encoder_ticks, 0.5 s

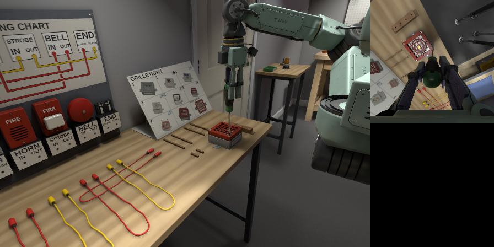R joints 73 117 -60 111 -52 105 161, 585 -44 231, 0 0 -100, -94 35 1, 31. Torso joints 615. Base. Camera 131 483 449, 73 -52 -44, -60 -80 -6
2880,3378,1370,3309,1451,3244,3875,31,615,0,0,2048

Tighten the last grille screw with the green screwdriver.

2851,3343,1391,3305,1428,3282,3708,22,615,0,0,2048
